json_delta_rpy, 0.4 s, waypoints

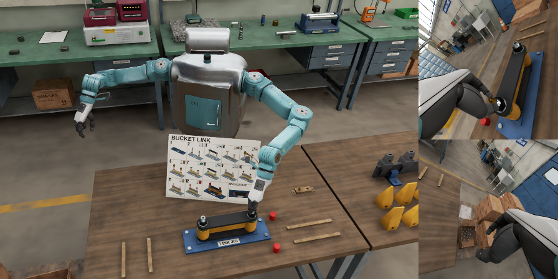R 521 -423 272, 0 0 -100, 99 -14 0, 26, tips 15 19 124, 15 75 125, 6 44 74. L 613 372 159, -1 0 -100, -100 9 1, 7, tips 16 -32 124, 16 -62 125, 7 -45 64. Base. Camera 1416 432 1118, -75 -23 -62, -31 95 2

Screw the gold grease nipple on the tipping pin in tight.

{"right": {"position": {"x": 0.2, "y": 0.0, "z": -0.2}, "thumb": {"thumb_x": 0.0, "thumb_y": 0.4, "thumb_z": 0.0}, "index": {"index_x": 0.0, "index_y": -0.1, "index_z": 0.0}, "middle": {"middle_x": 0.0, "middle_y": 0.1, "middle_z": 0.2}}, "left": {"position": {"x": 1.9, "y": 0.1, "z": 0.5}, "rotation": {"roll": -0.4, "pitch": -0.2, "yaw": 45.8}, "grip": 0.09, "thumb": {"thumb_x": -1.0, "thumb_y": 2.0, "thumb_z": 0.0}, "index": {"index_x": -1.1, "index_y": -2.2, "index_z": 0.5}, "middle": {"middle_x": -1.0, "middle_y": 2.0, "middle_z": 9.4}}, "base": {"forward": 0.0, "left": 0.1, "turn_left": 0.0}}
